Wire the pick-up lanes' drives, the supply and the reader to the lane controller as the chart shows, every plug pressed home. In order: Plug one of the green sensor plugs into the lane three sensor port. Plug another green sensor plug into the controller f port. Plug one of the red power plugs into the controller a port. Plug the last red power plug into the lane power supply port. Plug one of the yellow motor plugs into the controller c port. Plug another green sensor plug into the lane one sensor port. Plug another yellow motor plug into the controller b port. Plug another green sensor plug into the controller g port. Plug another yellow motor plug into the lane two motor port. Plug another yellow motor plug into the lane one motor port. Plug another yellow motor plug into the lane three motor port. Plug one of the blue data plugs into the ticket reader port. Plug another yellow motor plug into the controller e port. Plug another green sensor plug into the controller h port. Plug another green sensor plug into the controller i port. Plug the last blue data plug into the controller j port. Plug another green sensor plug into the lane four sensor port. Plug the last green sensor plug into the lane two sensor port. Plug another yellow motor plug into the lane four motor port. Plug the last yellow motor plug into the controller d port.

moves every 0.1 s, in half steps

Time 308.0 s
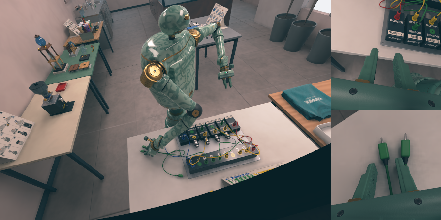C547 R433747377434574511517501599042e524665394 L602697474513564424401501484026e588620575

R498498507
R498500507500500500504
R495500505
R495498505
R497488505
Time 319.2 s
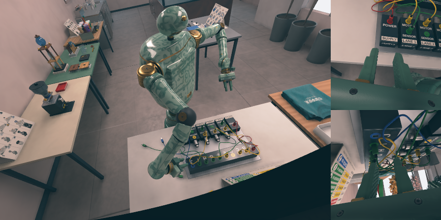C547 R501712338565565538450500586026e509631355 L600697464507564424400501492026e593620567

B496491457
B495490451
B494488444
B494487439
B494486435
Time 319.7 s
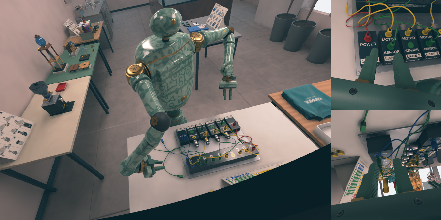C547 R472712336571565526466500594026e480631352 L591697442493564424401501510026e604620542

B493486430
B492485426
R501498502 B492484422
B492484420
B492483419
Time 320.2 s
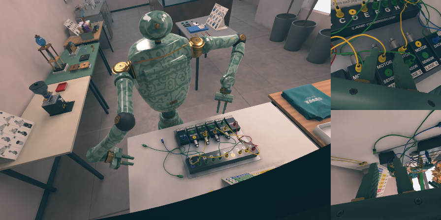C547 R421712345576565502498500600026e438631357 L568697409469564430409501541026e611620504

B491483418
B491484419
B492483418
B492483419
B492484421
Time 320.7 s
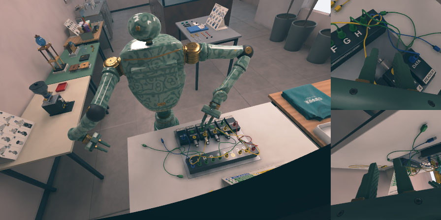C547 R376712370573565478529500596026e396631376 L535697385449564443426501567026e606620462

B492484424
B492484426
B493486430
B493487434
B494488441
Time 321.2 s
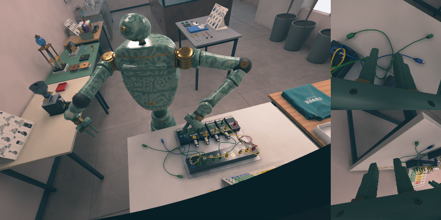C547 R345712402564565460553500585026e365631403 L503697373435564459447501585026e591620428

B495488445
B495489450
B496491457
B497493463
B497494471
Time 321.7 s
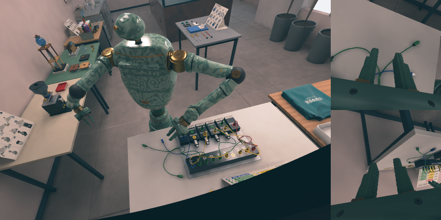C547 R331712425556565449567500574026e350631424 L481697370429564470462501592026e577620408

B498495478
B499497485
B499498492
hold
hold
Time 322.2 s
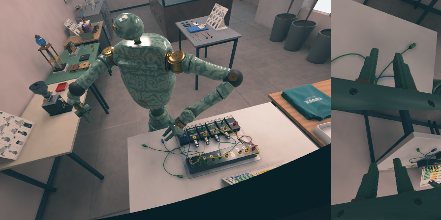C547 R328712431554565447570500572026e346631431 L476697370428564473465501594026e572620403

hold
hold
L499502502501498498500
L495512505505488488500
L492522510509478479500
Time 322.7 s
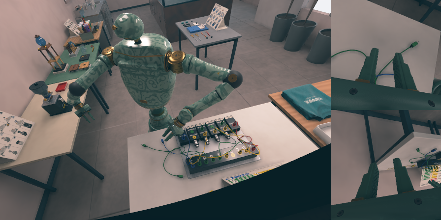C547 R328712431554565447570500572026e346631431 L475699371434569471460500591026e571621402

L491530513514470474500
L489532515517466471500
L488528518519464468500
L489526520522462467500
L489526520525462471500
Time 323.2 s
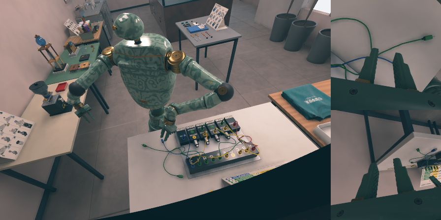C547 R328712431554565447570500572026e346631431 L472707376467589469431500573026e558628388

L486524518526464473500
L489522520530464474500
L490522517533462475500
L489524515533462477500
L489526515534462481500
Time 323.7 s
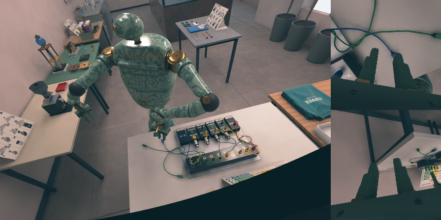C547 R328712431554565447570500572026e346631431 L469714380496599491410500544026e538631376

L493526514535462485500
L495526512536462487500
L494528510537462490500
L492528510537462492500
L494530510536462497500
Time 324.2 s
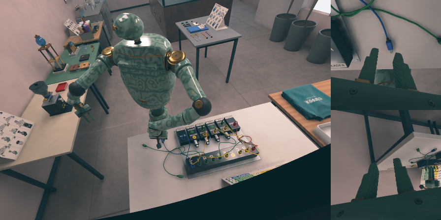C547 R328712431554565447570500572026e346631431 L467722383503596526400500508026e529634373

L494530510537464499500
L494532510538462503500
L496532509536462505500
L496534509535464507500
L494536510533468508500
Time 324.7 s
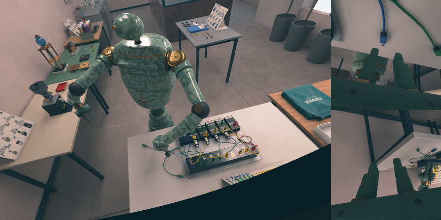C547 R328712431554565447570500572026e346631431 L465731386484581556404500473026e529644376

L495534512524474506500
L496530509514482505500
L500520506507490504500
L501506502
hold
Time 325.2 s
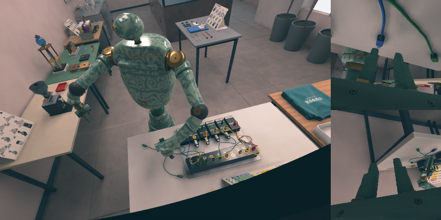C547 R328712431554565447570500572026e346631431 L465737387475574562407500462026e528651380

hold
L505512517e500500500
L507524533
L503530534500502500500
L500534531
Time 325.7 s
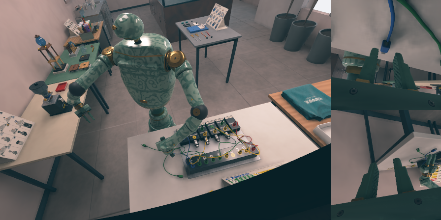C547 R328712431554565447570500572026e346631431 L465742393475574562407500463026e528653381

L496530524
L496524517
L498512507
hold
L500500500
L501500502500500500474
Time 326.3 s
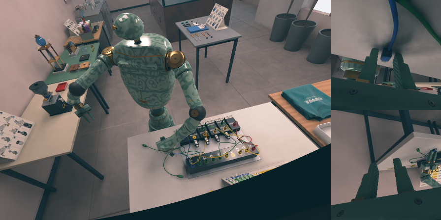C547 R328712431554565447570500572026e346631431 L465747396475574562407500463026e526656383

hold
hold
hold
hold
hold
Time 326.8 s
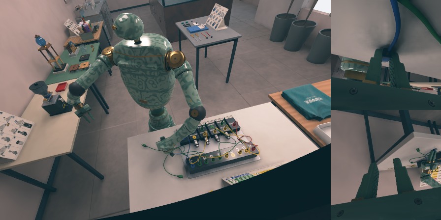C547 R328712431554565447570500572026e346631431 L465747396475574562407500463014e526657383

hold
L501460498493500498500
L506422492484502494500
L519404485470504489500
L528400480459506484500
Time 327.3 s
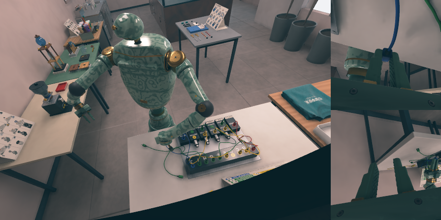C547 R328712431555565447570500572026e346631431 L468730394481585548406499465014e534645379

L532402473452506482500e538406480
L536412470452506482500
L544422462450506482500
L551434456449506480500
L557450450447506481500
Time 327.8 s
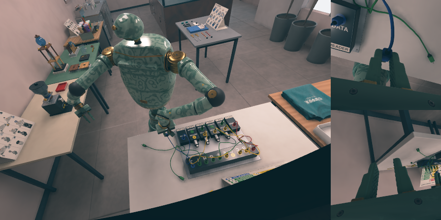C547 R328712431555565447570500572026e346631431 L479709384498600504405500470014e544625377

L564466444448506483500
L569482441446506485500
L573494438446506485500
L573504438446506485500
L572512436446506485500
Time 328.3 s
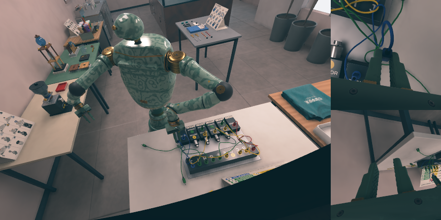C547 R328712431554565447570500572026e346631431 L496706369510591461403500475014e555623384

L574524435447506487500
L571538438451506488500e522536529
L554550447461506492500e510544522
L535550460474504494500e496540509
L519532477487502497500
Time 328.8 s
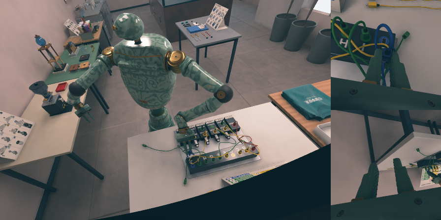C547 R328712431554565447570500572026e346631431 L512717353515568429402500479014e559633390

hold
L500502500
hold
L501500498
L505494480
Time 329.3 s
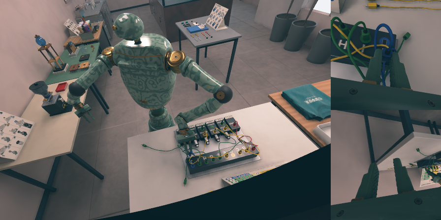C547 R328712431554565447570500572026e346631431 L513718352515567428402500479014e558634390

L511492462
L513494453
L512500451498500499500
L509518464
L505532480500500500500
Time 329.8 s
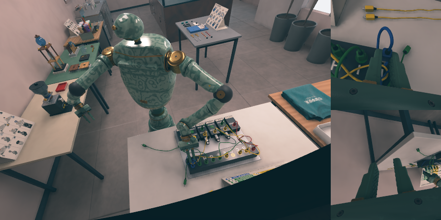C547 R328712431554565447570500572026e346631431 L516720340516566427402501479014e558632389

L502532493
L500526500
L501516502
hold
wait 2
L500500500
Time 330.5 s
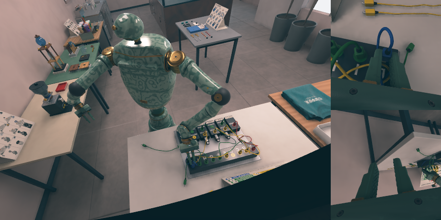C547 R328712431554565447570500572026e346631431 L516725340516567427402501479014e555635388

L500504500
L498508501
L498510501
L501510502
L500510500
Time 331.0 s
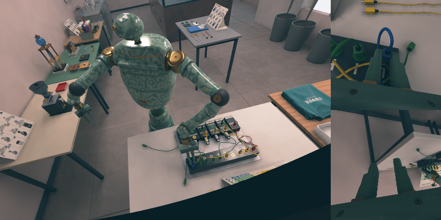C547 R328712431554565447570500572026e346631431 L516727340516566427402501479014e554636387

L500512500
L500512500
L500514500
L500516500
L500514500
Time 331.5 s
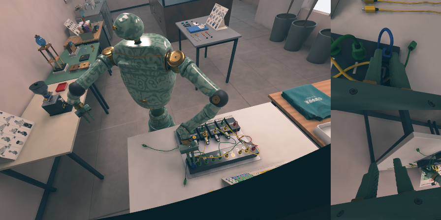C547 R328712431554565447570500572026e346631431 L516729340516566427402501479014e553638387

L500514500
L500516500e490502494
L501502498500500500500
L500502500502500501500
hold
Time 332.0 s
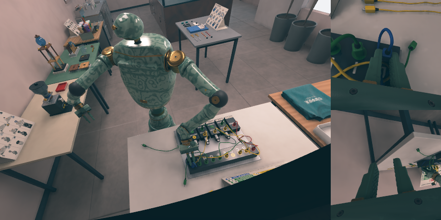C547 R328712431554565447570500572026e346631431 L516729340516566427402501479014e553637387

hold
hold
hold
L500500500500500500500
hold
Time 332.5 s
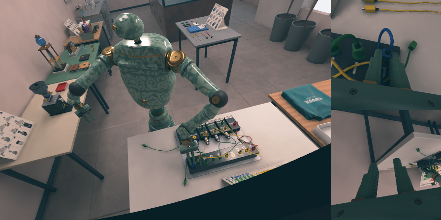C547 R328712431554565447570500572026e346631431 L516729340516566427402501479014e553637387

hold
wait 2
L500500500500500500514
L500500500500500500512
hold
hold
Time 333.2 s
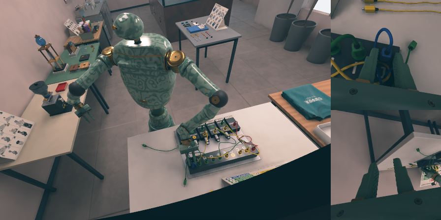C547 R328712431554565447570500572026e346631431 L516729340516566427402501479026e552637387

L497486513502500501500
L493460537
L477434547509496504500
L457420542522486507500
L437424535536478509500
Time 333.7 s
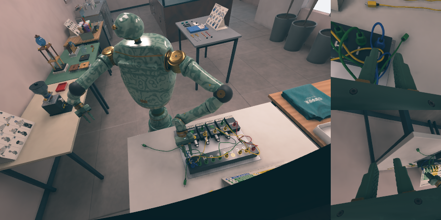C547 R328712431554565447570500572026e346631431 L509714350518575437404500472026e557631389

L422442535540476510500e468472463
L413458539543474514500
L412472542544474518500
L412484542542472520500
L413492539540472520500
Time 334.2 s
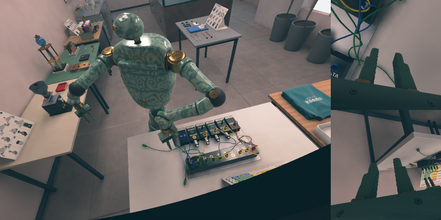C547 R328712431554565447570500572026e346631431 L486706360515596475414500450026e546627379

L413496539539472523500
L413496539538472527500
L413500539537472530500
L415506539535472532500
L415516539535472532500
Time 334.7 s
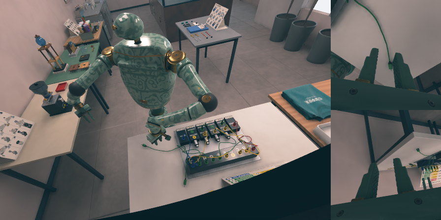C547 R328712431554565447570500572026e346631431 L462707371491599510429501429026e536630374

L419528538534474535500
L422544535530472536500
L430560533526472537500
L438572531525472539500e495568528
L443580527522474538500
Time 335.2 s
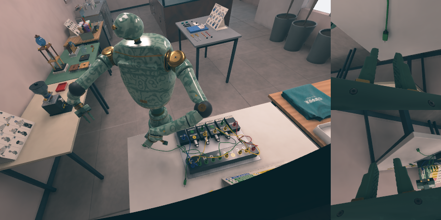C547 R328712431554565447570500572026e346631431 L443722379455585529448502414026e532645378

L450582521517476533500
L463576516511482526500
L480554509506488517500
L493524504
hold
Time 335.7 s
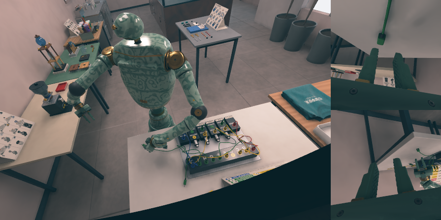C547 R328712431554565447570500572026e346631431 L436736382439574529458501409026e529660387

hold
L491516515
L482530527498498501500
L478536528496498499500
L479536522
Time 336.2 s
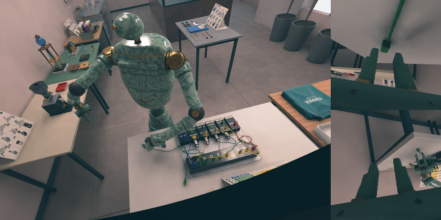C547 R328712431554565447570500572026e346631431 L432743387439574528459500409026e526663388

L481530513
L486524508
L493514504
hold
hold
L500500500500500500474
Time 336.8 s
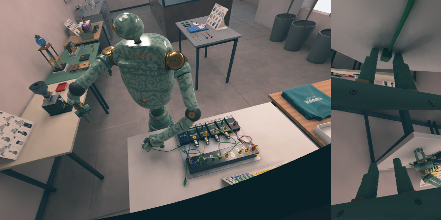C547 R328712431554565447570500572026e346631431 L430747389439574527459500409026e521667390

hold
hold
hold
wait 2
L504460499497494497500
L510422499496488491500
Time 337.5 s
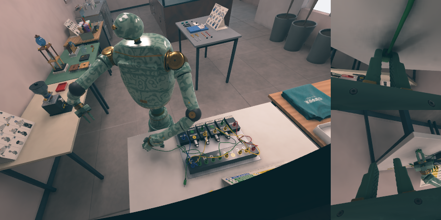C547 R328712431554565447570500572026e346631431 L430744388439575525461499408014e523665389

L521414503495482483500e541448469
L530418503496474476500e542464487
L535418501495468472500e535470493
L541414500494462469500
L547418498495458464500
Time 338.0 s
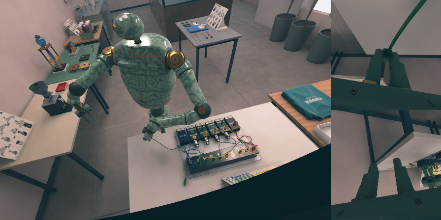C547 R328712431554565447570500572026e346631431 L438720389454588506487500401014e534653384

L549422498499458463500
L555426498501460463500
L562436500504460462500
L568446501509460463500
L575458501511460464500
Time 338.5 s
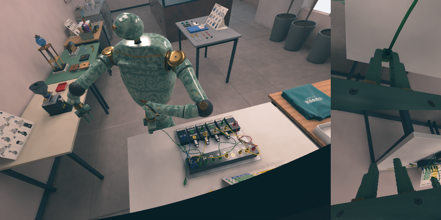C547 R328712431554565447570500572026e346631431 L454701388485599496526500403014e533641377

L583470501513458463500
L585482501515458463500
L587492502520458464500
L585496503521460468500
L589500502523460471500
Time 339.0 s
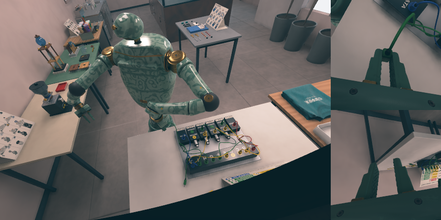C547 R328712431554565447570500572026e346631431 L477697389515598511562500421014e539630376

L589506502526458473500
L587512502528458474500
L589520502529458476500
L587532502530460480500
L583544503530462482500
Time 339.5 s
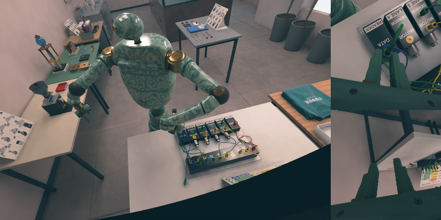C547 R328712431554565447570500572026e346631431 L501702389524586545588501452014e552627383

L578554505531462484500
L574564506530462488500
L563568511525468492500
L544566518517478495500
L525548518510488497500
